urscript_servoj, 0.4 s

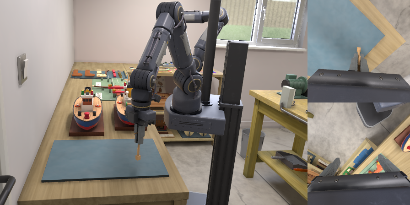R joints -9 -23 -28 108 -30 86 8, 227 -420 325, 0 0 -100, 43 90 1, 110. L joints 35 18 -40 101 8 45 -22, 200 586 123, 0 0 -100, -81 58 0, 6. Torso joints 553. Base. Camera 4 1571 563, 15 -95 -28, -98 -17 6
servoj([-0.1590, -0.4031, -0.4966, 1.8901, -0.5158, 1.5012, 0.1363]) # right
rq_move(0) # right
servoj([0.6194, 0.3159, -0.6927, 1.7699, 0.1355, 0.7893, -0.3810]) # left
rq_move(242) # left
set_torso([0.553])
set_base([0.000, 0.000, 0.0000])

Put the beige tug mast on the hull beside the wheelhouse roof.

servoj([0.3229, 0.1921, -0.6919, 1.8350, -0.0828, 0.8683, -0.0930]) # left
rq_move(255) # left
set_base([0.000, 0.000, -0.0002])
